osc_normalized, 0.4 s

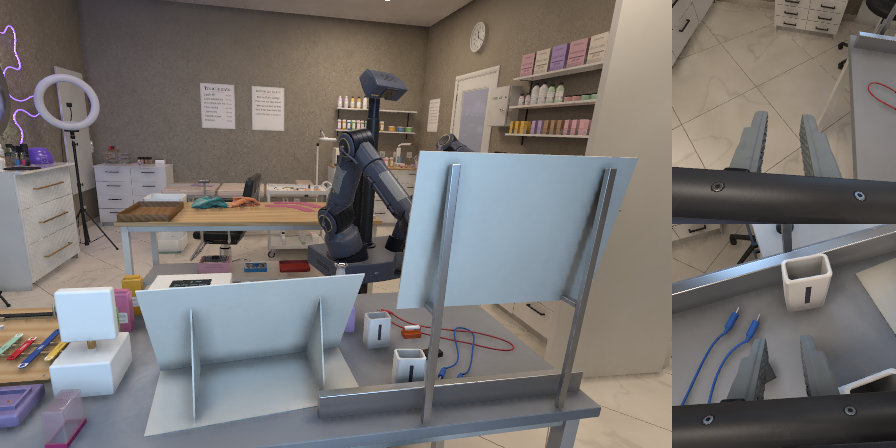R 624 -272 148, 60 -36 -72, -51 -86 0, 27. L 474 311 288, 81 -18 -56, -21 -98 0, 27. Base. Camera 1255 -859 545, -85 47 -25, 47 88 4

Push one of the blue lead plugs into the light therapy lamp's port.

[0.402, 0.113, -0.319, 0.260, 0.305, -0.499, 0.51, 0.000, 0.000, 0.000, 0.000, 0.000, 0.000, 0.51, 0.000, 0.000, 0.000]
